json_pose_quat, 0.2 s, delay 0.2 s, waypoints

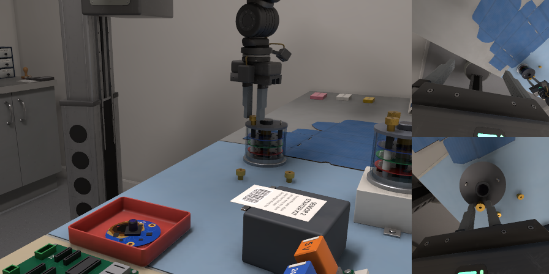R 462 -355 940, 0 0 -100, 83 -56 0, 26. L 626 91 1249, 0 0 -100, 0 -100 0, 110. Base. Camera 515 -1281 1130, -17 95 -26, 98 18 1
{"right": {"position": [0.462, -0.355, 0.940], "rotation": [0.001, 0.883, 0.470, 0.000], "gripper": 0.026}, "left": {"position": [0.626, 0.091, 1.249], "rotation": [0.000, 1.000, 0.000, 0.000], "gripper": 0.110}, "base": [0.000, 0.000, 0.000]}

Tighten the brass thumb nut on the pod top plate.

{"right": {"position": [0.462, -0.355, 0.937], "rotation": [-0.001, 0.763, 0.646, 0.000]}, "left": {"position": [0.627, 0.091, 1.249]}, "base": [0.000, 0.000, 0.001]}
